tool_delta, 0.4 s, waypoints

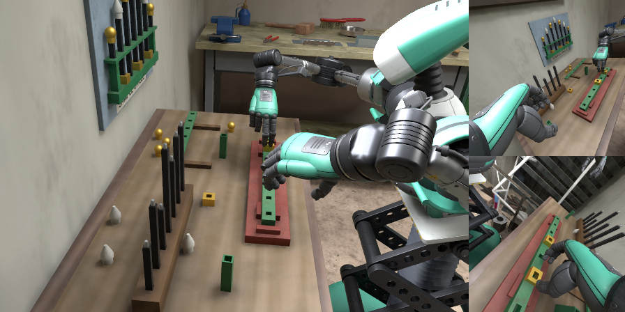R 118 508 1044, 0 100 0, -6 0 -100, 43, tips 15 18 125, 24 75 125, 6 76 126, -10 40 62, -21 39 56. L 119 338 539, 1 91 42, 80 25 -54, 42, tips 15 -18 124, 21 -76 125, 4 -75 125, -12 -76 122, -28 -78 109. Base. Camera 615, 2 48 88, 100 -5 0

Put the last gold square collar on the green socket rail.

R410630509500501497501t500500500i500500500m500500500r500500504l500500502 L499500500500500500501t500500500i500499500m500500500r500500500l500500500 B500500500
